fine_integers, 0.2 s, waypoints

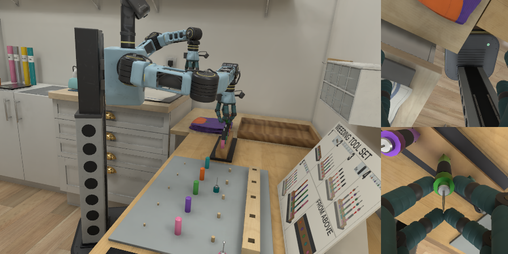R 483 -132 147, 0 0 -100, 24 -97 0, 14, tips 18 -15 131, 19 15 131, -19 6 128, -19 -7 128. L 393 225 299, 0 0 -100, 0 -100 0, 112, tips 19 66 131, 19 -66 131, -19 -66 131, -19 66 131. Base. Camera 66 -1250 466, 22 93 -29, 98 -21 6
48271,-13224,14673,-31168,-3787,-9,1368,1817,-1537,13058,1857,1451,13103,-1857,650,12802,-1857,-709,12790,39312,22464,29883,31410,2,-38,11170,1858,6610,13104,1857,-6608,13104,-1857,-6608,13104,-1857,6613,13102,0,0,0

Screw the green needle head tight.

48159,-12570,14671,-31337,2059,4,0,1829,-928,12856,1857,499,12752,-1857,423,12695,-1857,-503,12788,39323,22463,29884,31422,3,-36,11170,1858,6611,13104,1857,-6608,13104,-1857,-6608,13104,-1857,6613,13102,-5,15,3
